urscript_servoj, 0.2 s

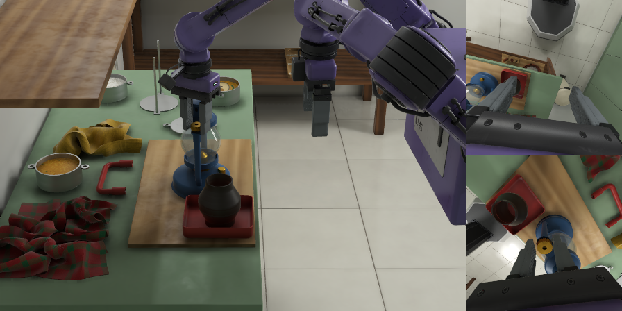R joints 142 -8 -8 87 31 -65 130, 562 -248 205, 0 0 -100, 86 -52 0, 33. L joints 135 18 78 108 102 99 -128, 343 -18 332, 0 0 -100, 0 100 0, 94. Torso joints 732. Base. Camera 569 1258 972, -5 -87 -49, -100 6 0
servoj([2.4813, -0.1323, -0.1311, 1.5270, 0.5386, -1.1423, 2.2726]) # right
rq_move(165) # right
servoj([2.3602, 0.3203, 1.3673, 1.8806, 1.7764, 1.7275, -2.2406]) # left
rq_move(0) # left
set_torso([0.732])
set_base([0.000, 0.000, 0.0000])

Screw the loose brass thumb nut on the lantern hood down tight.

servoj([2.4885, -0.0277, -0.0366, 1.5249, 0.3662, -1.1302, 1.8402]) # right
servoj([2.3604, 0.3183, 1.3675, 1.8787, 1.7766, 1.7283, -2.2409]) # left
set_base([0.000, 0.000, 0.0001])
